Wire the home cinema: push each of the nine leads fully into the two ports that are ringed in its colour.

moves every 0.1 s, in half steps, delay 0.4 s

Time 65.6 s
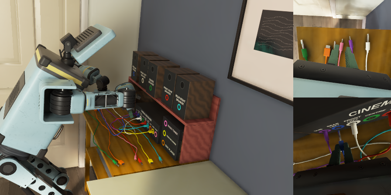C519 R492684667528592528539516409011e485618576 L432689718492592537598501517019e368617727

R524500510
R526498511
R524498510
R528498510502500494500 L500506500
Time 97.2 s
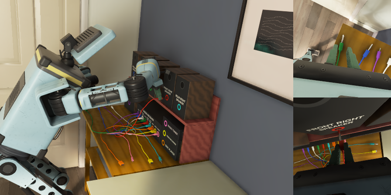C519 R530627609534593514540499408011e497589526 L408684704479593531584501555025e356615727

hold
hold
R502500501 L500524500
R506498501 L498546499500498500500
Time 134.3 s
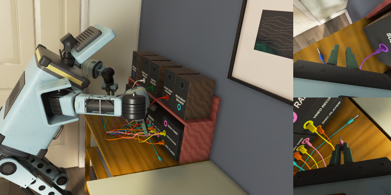C519 R517666577536593494487499401009e496601504 L447675725508593536597501477020e370611727

R522480525500464500500 L458510477499470502500e488498502
R531482529500466500500 L459516478499470502500
R545482532502470501500 L465524480500472500500
R547494527500482500500 L477534488500482500500
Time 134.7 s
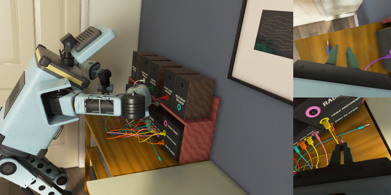C519 R520662582537593504512499401009e495600503 L439676721500593538600501498023e368612727

R541496520 L492532494
R523498512 L499520497
hold
hold
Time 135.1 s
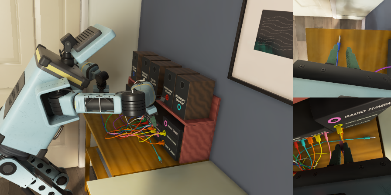C519 R527659588534593513537500407009e496598505 L430680716491593537598501521023e366613727

hold
hold
hold
hold
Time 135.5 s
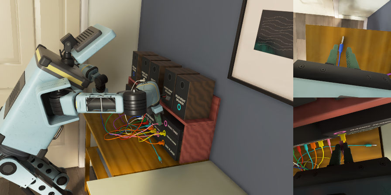C519 R533658591534593514539499408009e497598508 L429684715490593537597501524023e367614727

R504500500 L502524496497498501500
R509502499 L505546493497494501500
R510502502 L504548495500496500500
R512500503 L501536498
R509500504 L498528499
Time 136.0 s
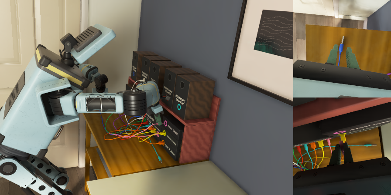C519 R533658591534593514539499408009e497598508 L429684715490593537597501524023e367614727

R507500503 L500520500e506500501
L502510501
L502504501
hold
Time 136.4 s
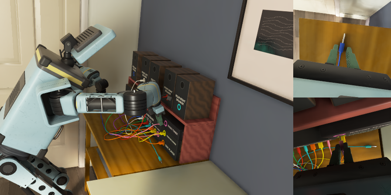C519 R535658591534593514539499408009e497598509 L430693714489593536597501526023e370617727

L500504500500500500477
hold
hold
L502504501
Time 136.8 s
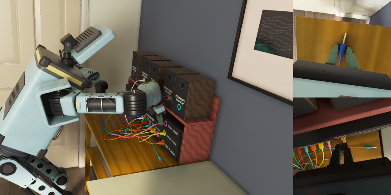C519 R536658591534593514539500408009e497599509 L429696714489593536597501526023e371617727

hold
hold
R514500504
R523500508501500498500
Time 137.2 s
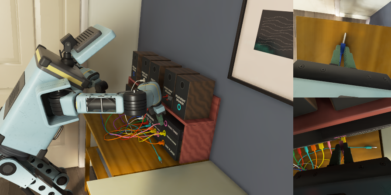C519 R536658591534593514539500408009e497599509 L429696714489593536597501526011e371617727

R526500509502500496500
R527498507502500494500
R529498508501500492500
R531498509
R534498508503502493500
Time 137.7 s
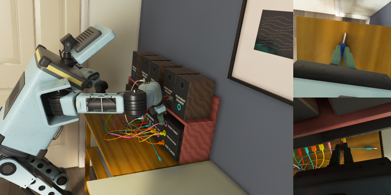C519 R537658592534593514539500408009e497599511 L429696714489593536597501526011e371617727

hold
hold
R515498504502500494500 L506482502
R502500501500500500511 L507458503499504502500
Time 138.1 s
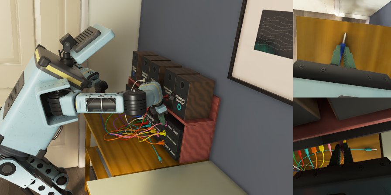C519 R538658593534593514540499408009e497599511 L429696714490593536597501526011e371617727

R498500499 L517438505500516500500
R496498498 L523430508500528500500
R490482493 L528434510500534500500
R484468487501504498500 L531442509500536500500
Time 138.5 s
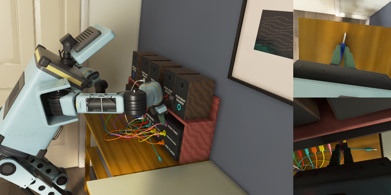C519 R538658593534593514540499408009e498600511 L430693714490593536597501525011e370617727

R485466465500514500500 L533448510500536500500
R489470445500524500504 L533450510500536500500e497476501
R493482436500530500500e484486456 L531450509500536500500e497478501
R496496433500532500500e483488458 L533448510500536500500
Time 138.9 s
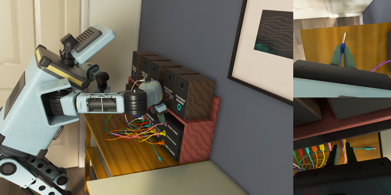C519 R536655591534593514539499408020e497598509 L436677716499593537600501501011e368612727

R501508437500532500500 L533450510500536500500
R504520441499534502505 L534450508501536498500
R506532446499534502500 L531448509501536498500
R507544453500534500500 L531448509500536500500
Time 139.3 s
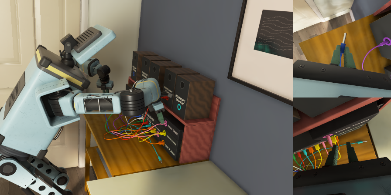C519 R535650580536593507521499402024e494596502 L442667718507593536597501477011e367609727

R509550458500532500500 L531450509500536500500
R511554459500532500504 L532450507500536500500
R513554460500534500500 L532448507500536500500
R513554460500534500503 L532450507500538500500
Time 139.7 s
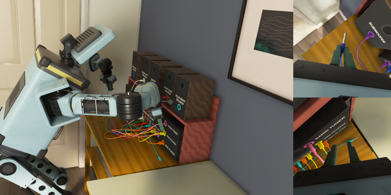C519 R535655567537593498496499400029e492597495 L449656720517593532587501452011e366606727

R513552460500532500500 L531450509500538500500
R512554462500532500500 L531448509502536501500e514482497
R509554469500532500500 L534448508502536501500e517478496
R502552481500530500500 L535450509500536500500e524478495
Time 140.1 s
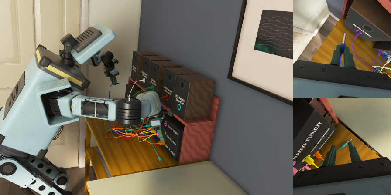C519 R538667558535593489471500404036e492602493 L456645722525593526571500430011e368604727

R489538515500522500500e514508532 L546456514501532498500
R478524547500512500503 L557464518501526498500
R478512551 L555478519500516500500
R483508539 L544494515
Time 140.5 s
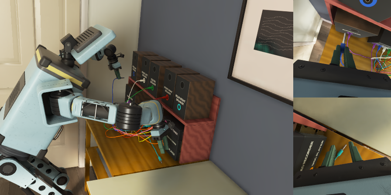C519 R540679551532593481449500414036e492607492 L464634724531593518549501413011e371600726

R490500522500500500500 L524498506
L506500502
hold
hold
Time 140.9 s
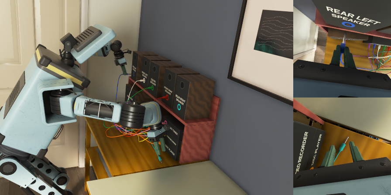C519 R536684560530593478442500419039e496609501 L476628728533593512534500406011e382595724

hold
L500500500500502500500
hold
hold
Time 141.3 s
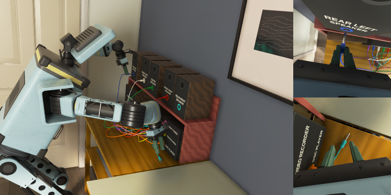C519 R535684561530593478442499419039e496609502 L477628728534593513534501406011e383595724

R502522501500498500504 L506498502
R503544499498496499500 L511498505
R501548498 L514498504
R500536500 L512500503
R499526502 L512500503
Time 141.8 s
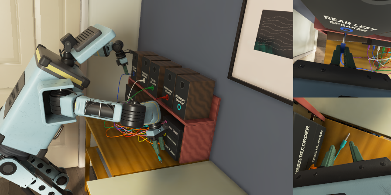C519 R535684560530593478442499419039e496609502 L477628728534593512533501406011e383595724

R500520500 L511500505
R500512500 L507500503
hold
hold
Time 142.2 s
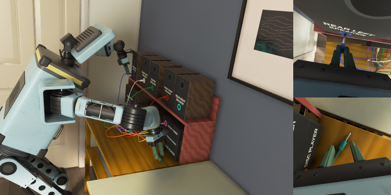C519 R536693560531593478443499418043e497614504 L479627729534593512533500406011e385595724

R500502500500500500460
R500502500500500500460
R500502500502500501460
R500502500502500501472
hold
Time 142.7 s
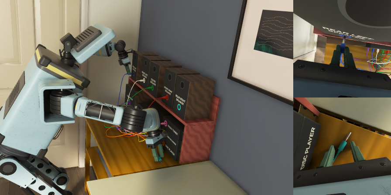C519 R535695560531593478443499418043e497615504 L481627729534593513533501406011e387595723

hold
hold
hold
L509500504
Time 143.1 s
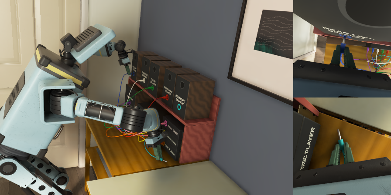C519 R535695560530593478443499418011e497615504 L480627729534593513533501406011e387595723

L519500506
L523500508
L521500507
L521500507
L521502507502500496500
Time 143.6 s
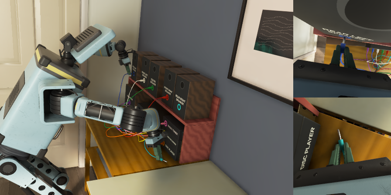C519 R535695560531593478443499418011e497615504 L481627729534593512533501406011e387595723

hold
L509500504502500496500
hold
hold
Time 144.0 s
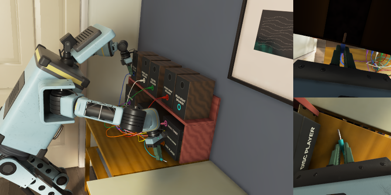C519 R535695560531593478443500418011e497615504 L485627731533594512533501406011e391595722

R506484492 L504500502501500498500
R509462484500496500500 L500500500500500500512
R511438485500488500500 L498500499
R506422492499482502500 L496496498
R499418502500474500500e490458478 L489484500
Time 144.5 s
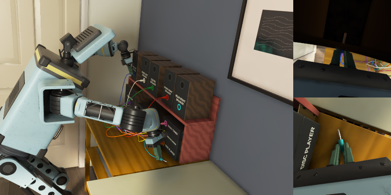C519 R536694560531593478443499418011e496614503 L485627731534593512533501406011e392595722

R497424512500468500500 L482472501500498500500
R495426515500464500500 L468466513500494500500
R495426517500464500500 L454468526500488500500
R495424517500466500500 L441480542500482500500
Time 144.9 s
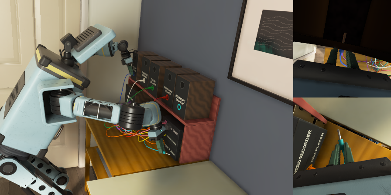C519 R537680558532593482452500412011e495609498 L485627730533593512533501406023e392595722

R496426520500466500500 L433494549500478500503
R496426520500464500500 L427504534500476500500e436510512
R495428517500464500500e490470493 L425510507500476500500e431510509
R494426515500466500500 L423516482500476500500
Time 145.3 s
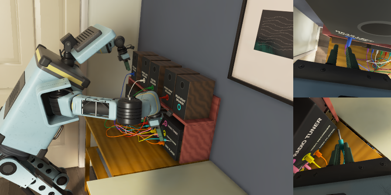C519 R536662562536593492480500402011e492600493 L475619736533593515541501409023e384593723

R495424517500466500500 L426518466500476500503
R496426520499466502500 L426524459499478502500
R498428519498466499500 L430524461499478502500
R514436523498470499500 L437522464499480502500
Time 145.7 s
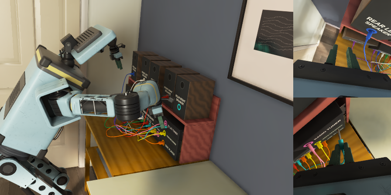C519 R535646566537593502507500400011e489594491 L459621738530593521557501418026e369596726

R532450527500474500500 L444518467499484502500
R542472525 L458514475500488500500
R538490518500496500500e509492525 L470510483500492500500
R522500510e504494515 L484504491499496502500
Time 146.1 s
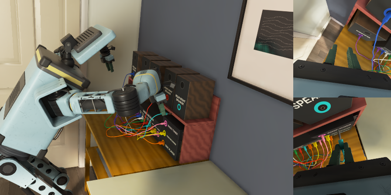C519 R535632569535593510529499404011e489591491 L445625731526593526568501427029e360600726

Re499496502
R501500498501500498500
hold
R500500500
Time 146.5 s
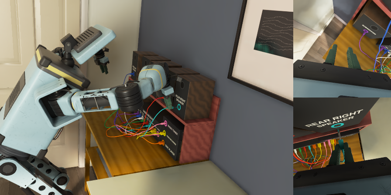C519 R542627574533593513538499407011e491588498 L436628726524593528574501433029e352604726

R504498502
R506498502 L500502500
R507498503
R509500504
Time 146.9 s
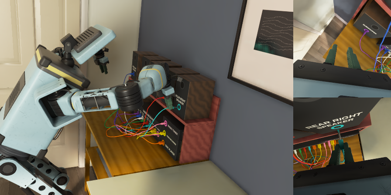C519 R543627574534593513538499407011e491588497 L436628726523593528574501433029e352603726

R515500506
R520500509
R522500510
R522500510
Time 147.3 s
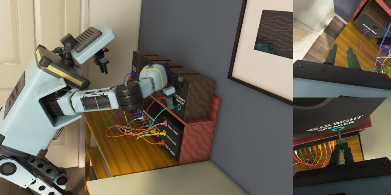C519 R544626575534593513538499407011e491588498 L436628726523593528574501433029e352604726

R521500507501500498500
R523500508502500496500
R525500508502500494500
R523500508502500494500
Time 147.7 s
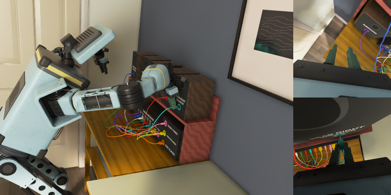C519 R548626576534593513538499407011e492588502 L436628726523593528574501433029e352604726

R527500509503500493500
R530500511
R525500508503502493500
hold
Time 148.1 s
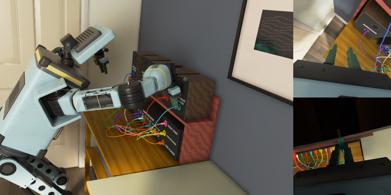C519 R550626577534593513538499407011e493588504 L436628726524593528574501433029e352604726

hold
R510500502502500496500
R500500500500500500511 L506502502
R498500499
hold
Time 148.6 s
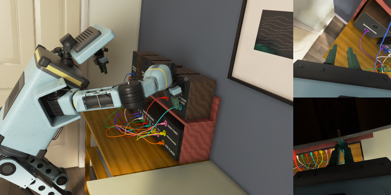C519 R552626578534593513538499408011e494589505 L436628725524593528574501433029e352604726

hold
R496496498
R492482494
R486466483500502500500
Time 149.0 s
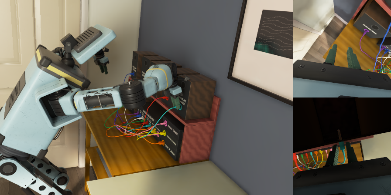C519 R552627578534593513538499408022e494588505 L436628726523593528574501433029e352603726

R485462454500508500500
R487472425500514500503
R483488408500520500500e469500430
R477500403500522500500
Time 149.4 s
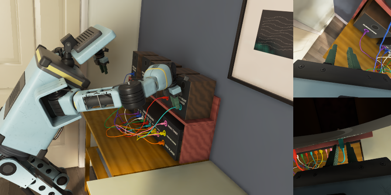C519 R550624577534593513538499407022e492587503 L436628726523593528574501433029e352603726

R457512412499522502500
R437520423499522502503
R426524429500522500500
R427524432500522500500
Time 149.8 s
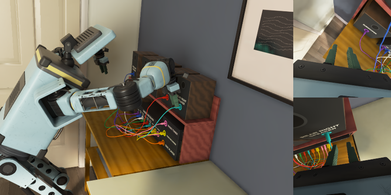C519 R547619563536593510529499404025e488587493 L436628726523593528574501433029e352603726

R432524436499520502500
R437522444499518502500
R449516456499514502500
R465510470499510502500
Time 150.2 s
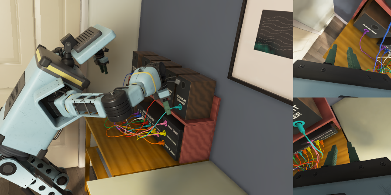C519 R533623543537593503510499401028e477594473 L436628726523593528574501433029e352603726

R483506484
hold
hold
hold
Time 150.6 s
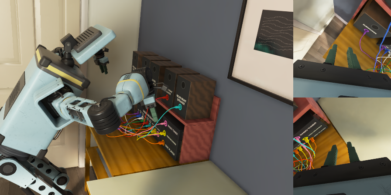C519 R522627533537593499499499400028e470599466 L436628726523593528574501433029e352603726

hold
hold
hold
hold
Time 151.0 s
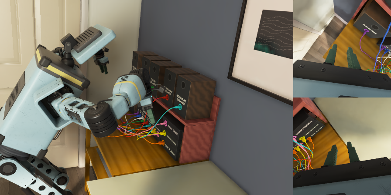C519 R520627531537593498497499400028e469600464 L436628726523593528574501433029e352603726

hold
hold
hold
hold
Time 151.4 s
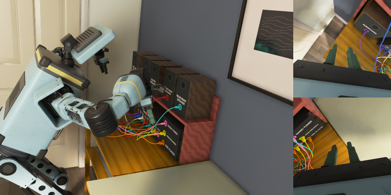C519 R520627531537593498497499400028e469600464 L436628726523593528574501433029e352603726

hold
hold
hold
hold
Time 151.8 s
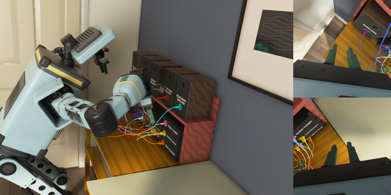C519 R520627531537593498497499400028e469600464 L436628726523593528574501433029e352603726

done
